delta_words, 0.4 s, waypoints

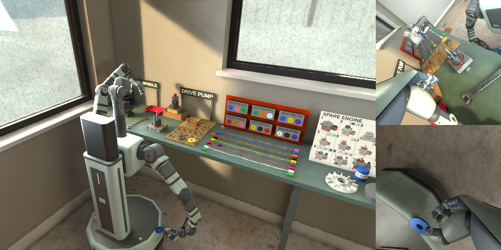R -116 1388 1151, -94 4 33, 4 100 -1, 20, tips 12 23 104, 20 55 105, 5 55 105, -8 34 55. L -368 652 1771, 0 100 0, -92 0 39, 81, tips 13 10 103, 18 -89 104, 3 -89 105, -11 -90 102. Base. Camera 1638, 1 46 89, 100 -2 0

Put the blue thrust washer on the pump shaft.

R left 23 down 1 away 7 tipaway 0 open 1t500500500i500500500m500500500r500500500 L right 0 tipaway 0 B500500500
